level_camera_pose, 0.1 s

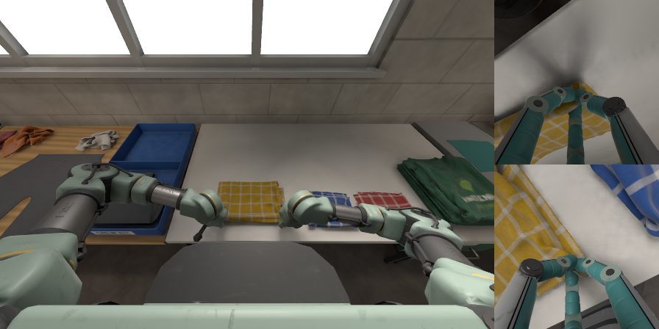R 160 653 279, -1 96 28, 35 26 -90, 1, tips 0 -7 144, -2 4 145, -14 0 145. L -117 651 280, 0 96 28, -100 -1 0, 1, tips 0 5 147, 8 -5 148, -9 -7 147. Base. Head 0 49. Camera 1501, 0 75 66, 100 0 0
R540663320499596528535526410001t500500500i500500500m500500500 L471663320500596528400499500001t500500500i500500500m500500500 B500500500 E500500

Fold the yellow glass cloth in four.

R540663319499596527535526410021t500517488i478482477m529491480 L471663319500596527400499500032t500475482i468518473m530519474
